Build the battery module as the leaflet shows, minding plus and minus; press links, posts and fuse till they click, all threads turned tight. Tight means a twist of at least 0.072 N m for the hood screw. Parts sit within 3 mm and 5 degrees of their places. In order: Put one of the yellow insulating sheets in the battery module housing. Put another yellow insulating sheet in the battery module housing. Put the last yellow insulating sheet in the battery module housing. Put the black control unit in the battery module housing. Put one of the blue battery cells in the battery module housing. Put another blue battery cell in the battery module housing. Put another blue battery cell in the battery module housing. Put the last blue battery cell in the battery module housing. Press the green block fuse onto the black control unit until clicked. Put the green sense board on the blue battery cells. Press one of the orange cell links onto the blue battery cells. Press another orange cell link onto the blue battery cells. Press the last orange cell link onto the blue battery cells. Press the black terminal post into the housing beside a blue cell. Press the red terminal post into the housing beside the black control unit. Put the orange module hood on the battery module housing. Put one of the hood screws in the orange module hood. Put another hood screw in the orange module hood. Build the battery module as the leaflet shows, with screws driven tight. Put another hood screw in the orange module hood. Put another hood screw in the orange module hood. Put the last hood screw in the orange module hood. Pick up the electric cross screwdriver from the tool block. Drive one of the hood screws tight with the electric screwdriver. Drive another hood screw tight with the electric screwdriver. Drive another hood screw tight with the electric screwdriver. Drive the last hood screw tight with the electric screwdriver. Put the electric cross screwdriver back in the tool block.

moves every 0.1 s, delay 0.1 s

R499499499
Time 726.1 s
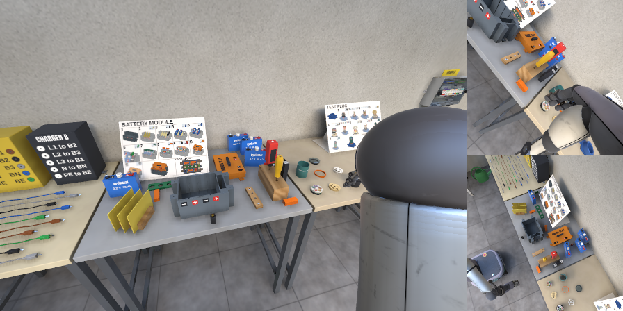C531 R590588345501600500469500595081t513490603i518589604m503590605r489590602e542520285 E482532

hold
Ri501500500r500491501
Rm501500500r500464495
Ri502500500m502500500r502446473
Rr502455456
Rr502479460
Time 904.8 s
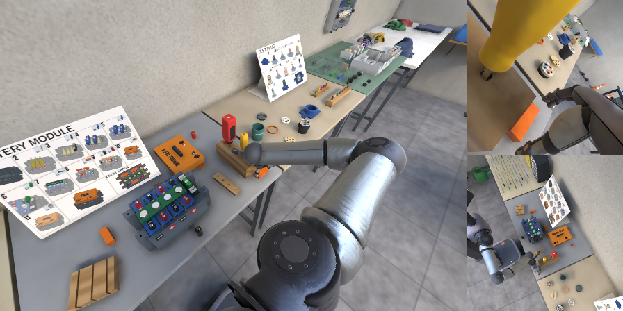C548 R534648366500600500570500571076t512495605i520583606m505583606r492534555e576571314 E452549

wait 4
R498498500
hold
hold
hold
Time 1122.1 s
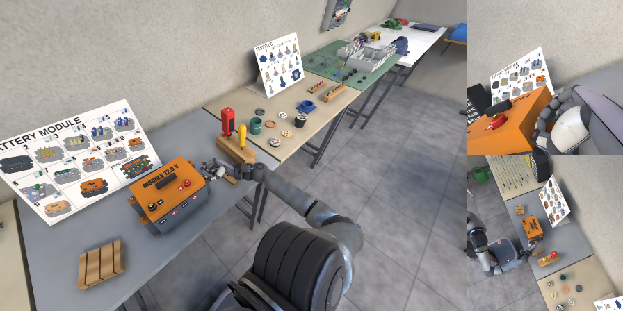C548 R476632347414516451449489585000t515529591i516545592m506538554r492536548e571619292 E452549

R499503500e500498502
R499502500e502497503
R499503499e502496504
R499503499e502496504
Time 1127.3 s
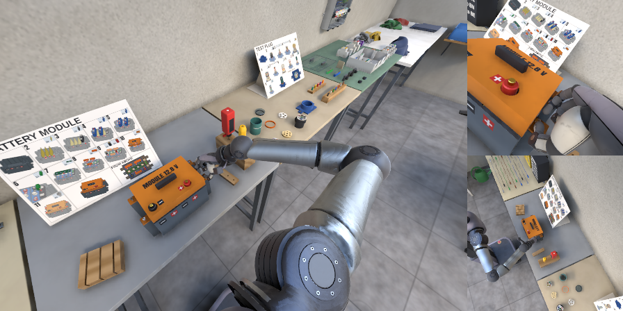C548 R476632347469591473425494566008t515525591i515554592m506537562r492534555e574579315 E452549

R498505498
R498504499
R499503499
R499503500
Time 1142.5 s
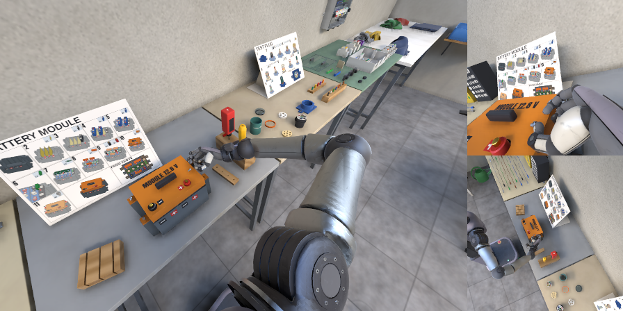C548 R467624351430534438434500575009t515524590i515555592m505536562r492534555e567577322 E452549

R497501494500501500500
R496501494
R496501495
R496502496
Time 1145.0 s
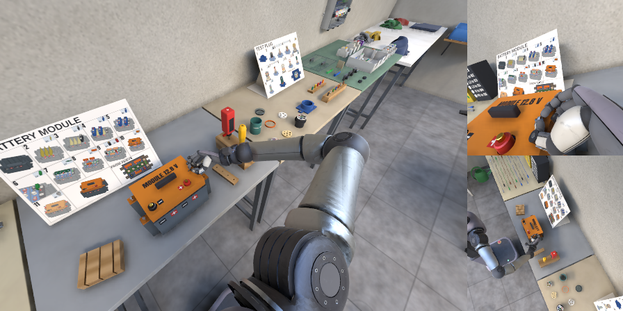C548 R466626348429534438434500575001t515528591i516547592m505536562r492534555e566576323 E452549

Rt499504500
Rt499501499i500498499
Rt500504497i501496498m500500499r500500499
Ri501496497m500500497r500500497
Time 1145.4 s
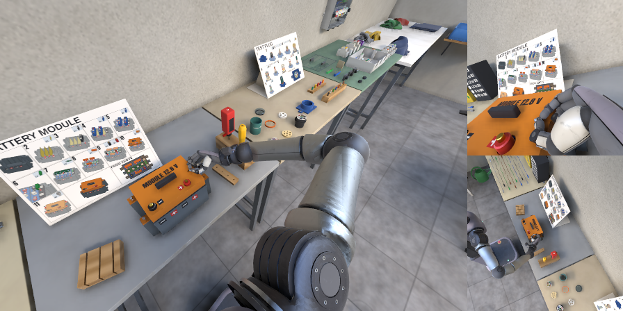C548 R466626348429534438434500575000t515528592i516545592m505536562r492534555e566576323 E452549

Rt500506497i501495497
Rt500505498i501496498m500500497
R499499499t499504499i500497499m500500497r500500498
hold
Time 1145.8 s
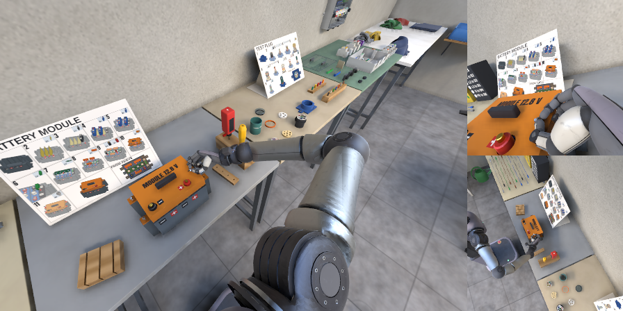C548 R466626348429534438434500576000t515528591i516545592m505536559r492534552e566576323 E452549

Rr500501499
Rt500504498
hold
hold
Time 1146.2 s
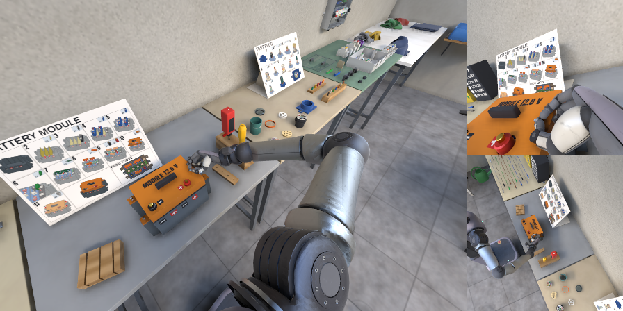C548 R466626348429534438434500575000t515528591i516545592m505537557r492535551e566576323 E452549

R499499500
hold
R499498499
R500498499
R500497499
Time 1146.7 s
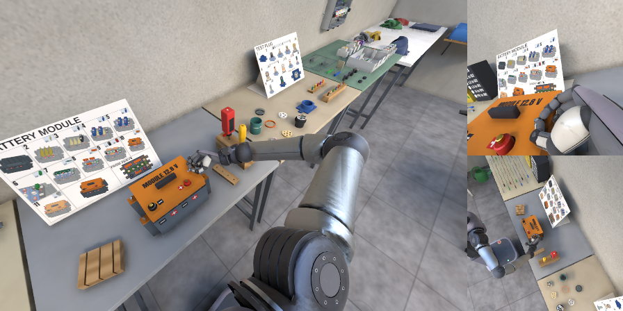C548 R465626349429534438434500575000t515528591i516545592m505536557r492535551e566576323 E452549

R500497499
R499496499
R499495499
R499494499
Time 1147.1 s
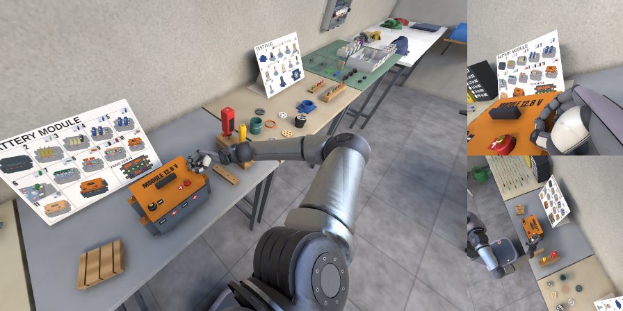C548 R466625348429534438434500575000t515528591i516545592m505536557r492535551e566576322 E452549

R500493499
R500492499
R500490499
R499492499
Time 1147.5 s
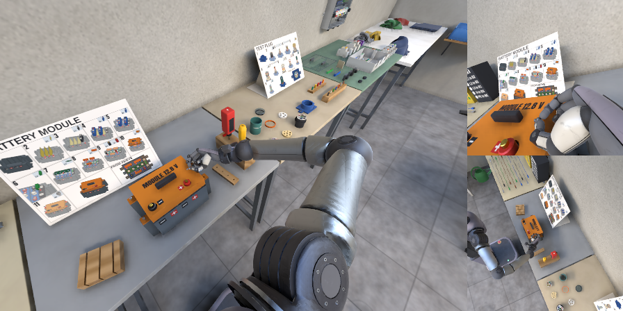C548 R466623348429534438434500575000t515528591i516545592m505536557r492535551e568578321 E452549

R499494499
hold
hold
hold
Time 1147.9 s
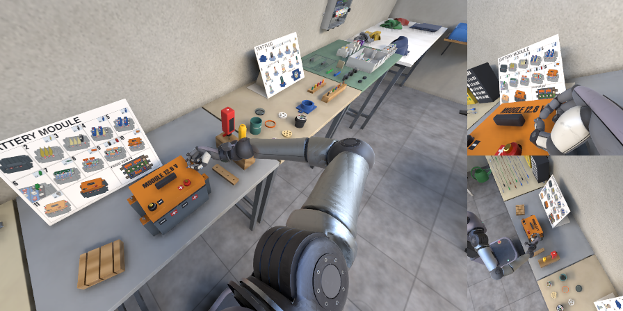C548 R465621348429534439434500576000t515528591i516545592m505536557r492535551e569578320 E452549

R500492499501499498500
R501486498504499494500
R504486497510498487500
R506491497516498479500
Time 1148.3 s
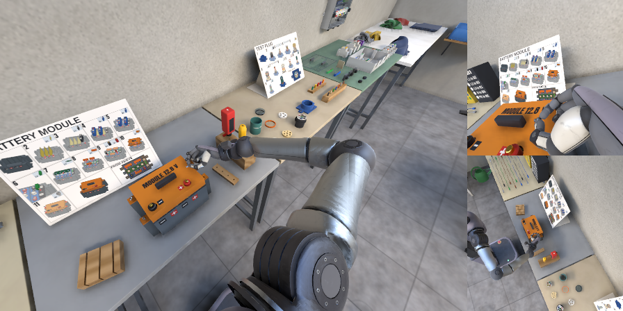C548 R466619348430537438434500575000t515528591i516545592m505536557r492535551e570579319 E452549

R508495497521497473500
R508498498524497468500
R509499498526496464500t501505497r500500499
R509500498528496462500
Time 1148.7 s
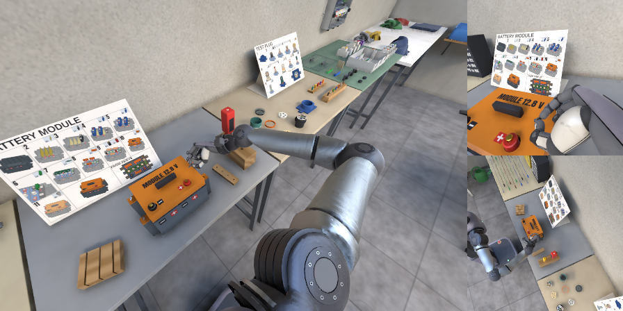C548 R468618347443561445432503573000t515528591i516545592m505536557r492535551e572579317 E452549

R510501498529497461500
R509501498529497460500i501496498m500501499
R509504498528496462500t500505498i501495497r500501499
R508509497525496464500m500501498
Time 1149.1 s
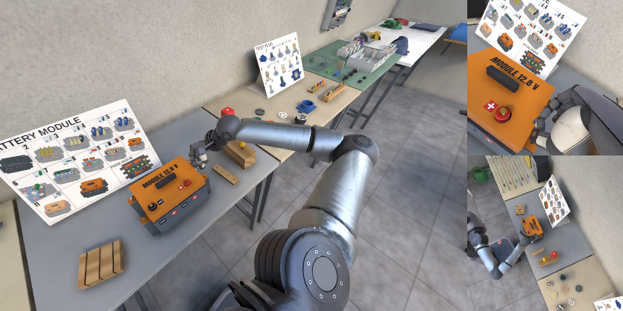C548 R473619347485595471431512572000t515529590i516545593m505537556r492535550e568575321 E452549

R506516497520497471500t500504498
R504522498512498482500t500503499i501496498
R501521499m500499501r500499501
R501514499m500499502
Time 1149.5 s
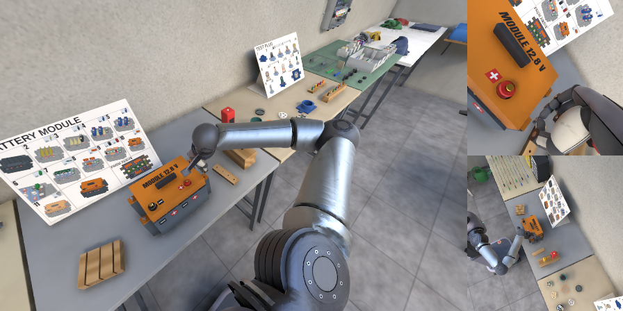C548 R477623347519598494434517573000t515529590i516545593m505538555r492536549e559570327 E452549

R500506499
hold
hold
hold
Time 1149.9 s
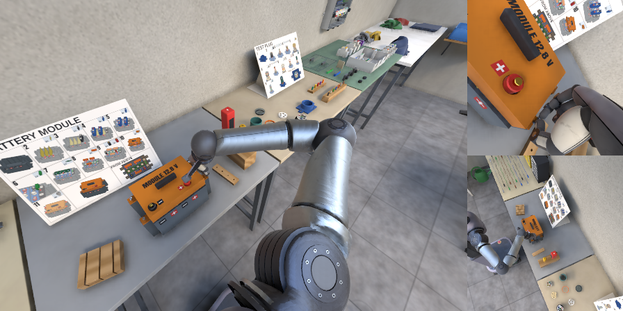C548 R477627347522597496434518573000t515529591i516545593m505537556r492535550e558570328 E452549

R500501499501500505500
R501503500502500511500
R502505500503500518500
R502506500503500521500
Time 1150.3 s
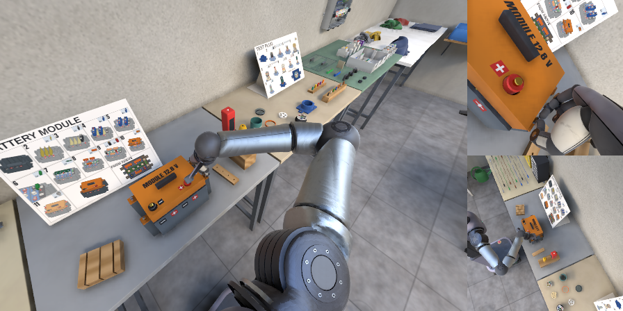C548 R477628348516599497433513573000t515529591i516545593m505537556r492535550e560571327 E452549

R502505500503500520500
R501505500502500516500
hold
hold
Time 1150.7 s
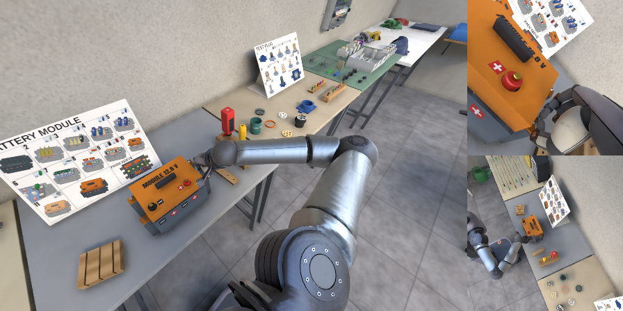C548 R477630348494600500432496573000t515529591i516545593m505537556r492535550e569576321 E452549

hold
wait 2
R500500500
R499501501
R499502501
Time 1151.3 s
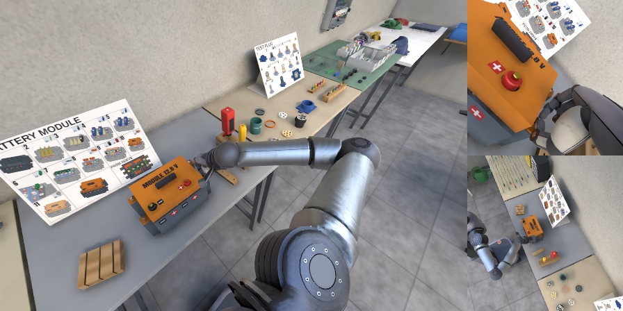C548 R477631348492600501432494573000t515529591i516545593m505537556r492535550e570577319 E452549

R499503500
hold
R499502499
hold
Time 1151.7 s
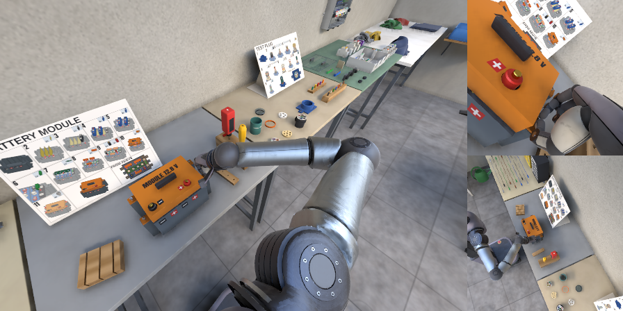C548 R477632348492600500432494573000t515529591i516545593m505537556r492535550e570577320 E452549

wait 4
R499500500
R499501500
hold
R499502499
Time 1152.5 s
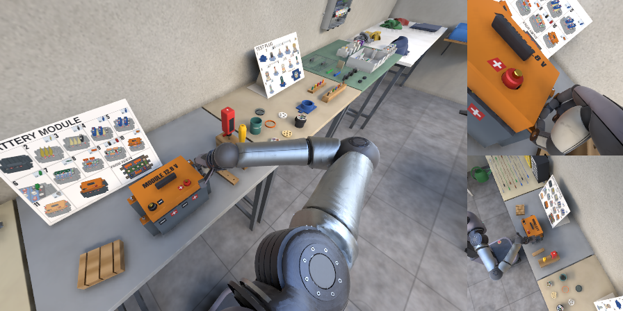C548 R477632349492600501432494573000t515529591i516545593m505537556r492535550e570577320 E452549

hold
R499502499
hold
R500502499
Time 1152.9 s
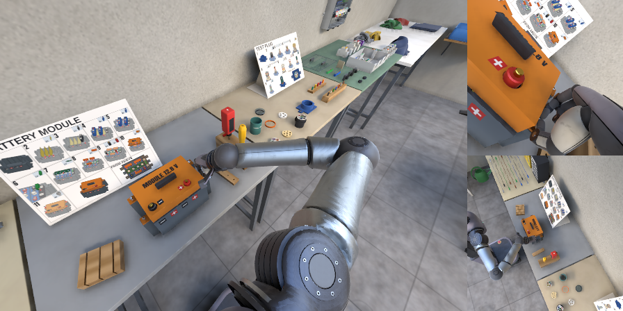C548 R477633349492600501432494573000t515529591i516545593m505537556r492535550e570577320 E452549

hold
R500502499
R499500500i500497498m500500501
hold
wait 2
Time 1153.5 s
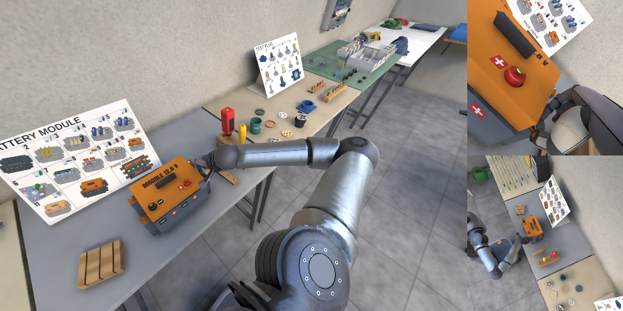C548 R477633349492600501432494573000t515528591i516544592m505537557r492535550e570577320 E452549

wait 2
Rt500503499i500498499
Rt500501500i500499500
Rt500499500i500501500
Rt500497500i500503500
Rt500496500i499504500
Rt500494500i499507500
Ri499509500m500500502r500499503
Rt500499499m500499503r500499504
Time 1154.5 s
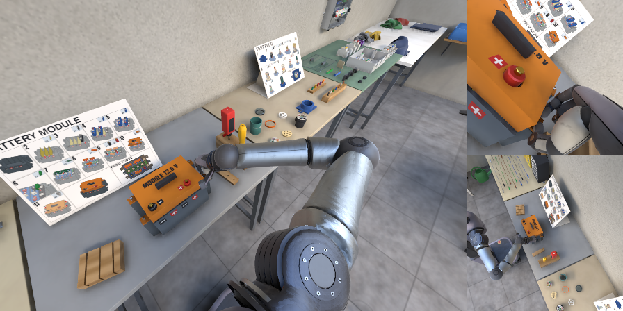C548 R477633349492600501432494573007t515523591i515549592m505537557r492535550e570577320 E452549

Rm500500504r500499504
hold
Ri500501499r500500502
Ri500500499m500500501
hold
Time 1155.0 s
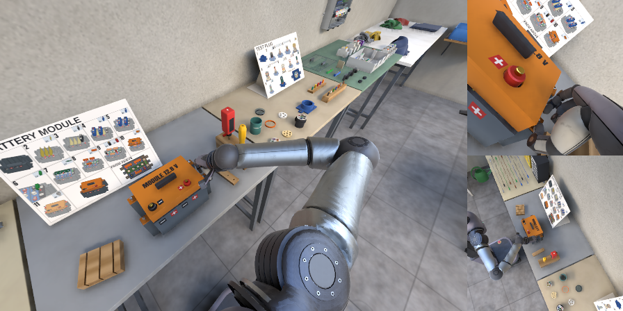C548 R477633349492600501432494573010t515523590i515555592m505537562r492534555e570577320 E452549

hold
R499494499
R499490499
hold
R500494499
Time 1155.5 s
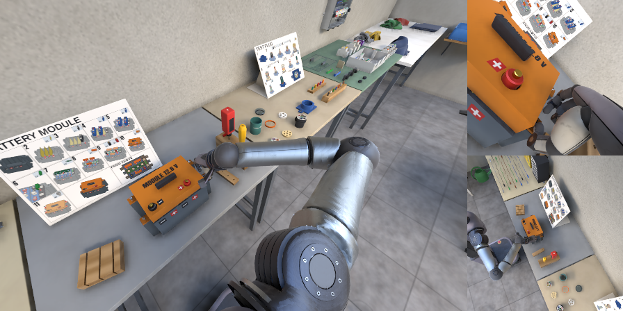C548 R477631349492600500432494573010t515523590i515555591m505536562r492534556e570577320 E452549

hold
hold
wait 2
Rt500498504i499504505m500500504r500500501
Rt500489511i499514512m499504519r500499511
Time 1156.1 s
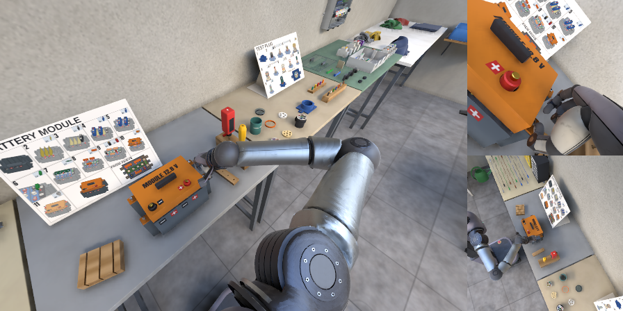C548 R477631349492600501432494573010t515523590i515555592m505536562r492534556e570577320 E452549

Rt499476514i501526513m498524537r499508532
Rt500471510i503526508m498544538r497538545
Rt498476503i504520501m499545524r497552535
Rm500534508r499547516
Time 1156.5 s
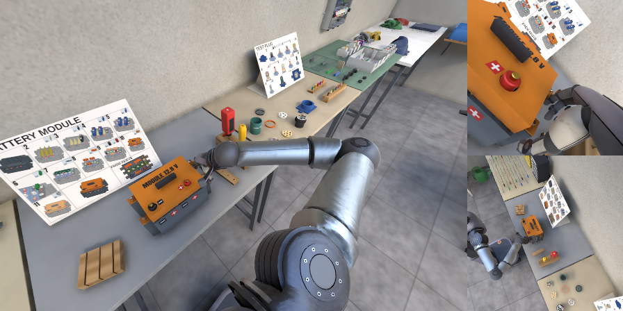C548 R477631349492600501432494573052t514503604i515580606m503555598r491540587e570577320 E452549

Rm500517500r500524501
Rr500512498
R499497500
R499484501500501500500
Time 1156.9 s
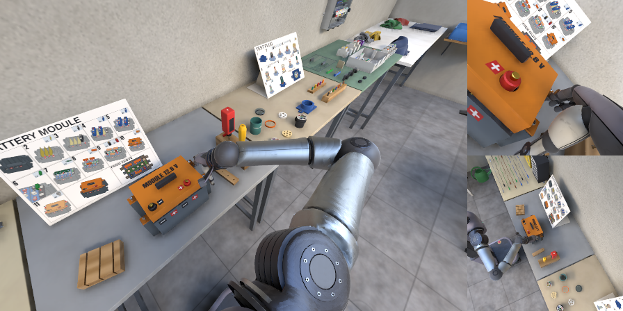C548 R477631349492600500432494573081t513490603i517589604m503589605r489588603e570577320 E452549

R500468503500503500500t500501500i500499500r501500500
R503449509500508500500t500505501i500497501m500498500r500499500
R506438518499515499500t500503501m500497500r500497500
R511438532498525499500
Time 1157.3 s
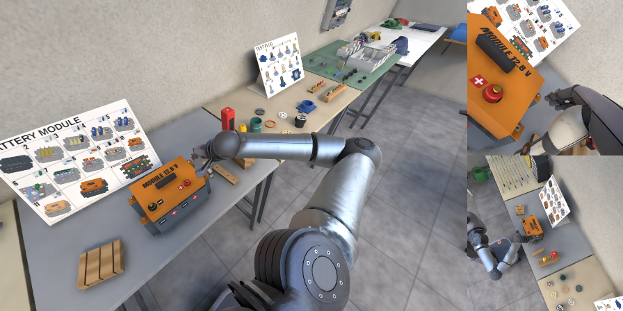C548 R477619351492600501436494577081t513492604i517588605m503589605r490589602e571576319 E452549

R515445544497535498500t500502500i500497500m500496500r500496500
R518458553497543498500t500506501i500497501m500499500
R519468558497547497500t500504500i500497500m500497500r500497500
R519476560498548497500t500503500m500499500r500497500
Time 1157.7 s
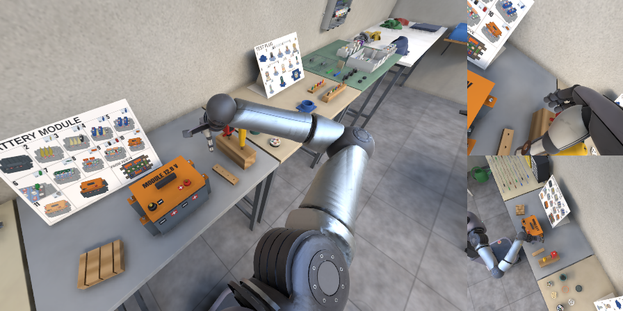C548 R483602365494600500471498596076t513496605i517585606m503585605r489585602e566572323 E452549

R519480561499548497500t500504501i500496500m500498500r500495500
R520482561499549497500t499500500i500498500
R520483561499549497500t500504500m500498500r500496500
R520485560500548497500t500500499i500498500m500496500r500497500e446480515
